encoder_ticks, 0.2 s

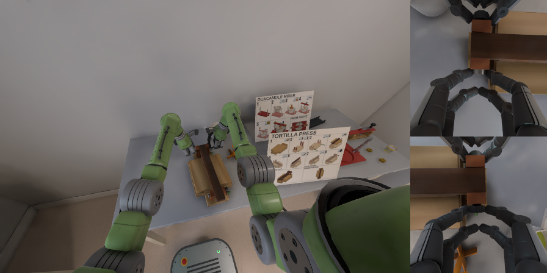R joints 6 13 73 11 59 -120 33, 603 -175 94, 3 31 -95, 100 7 5, 26, tips 18 -23 147, 18 18 144, -18 8 142, -18 -8 142. L joints -18 16 62 23 54 -114 63, 591 -44 92, 3 -31 -95, -100 -9 0, 18, tips 18 17 147, 18 -17 147, -18 -7 143, -18 7 143. Torso joints 734. Base. Camera 114 -18 730, 66 -15 -74, -22 -98 0
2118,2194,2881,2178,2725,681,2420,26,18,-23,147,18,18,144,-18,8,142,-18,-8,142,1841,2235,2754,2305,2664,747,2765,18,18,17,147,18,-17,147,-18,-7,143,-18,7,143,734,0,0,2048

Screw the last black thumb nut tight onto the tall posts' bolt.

2134,1965,2980,2361,2684,826,2296,35,18,-27,147,18,25,145,-18,21,145,-18,-21,145,1841,2234,2755,2305,2664,748,2766,3,18,9,144,17,-5,143,-18,-8,143,-18,8,143,734,0,0,2048
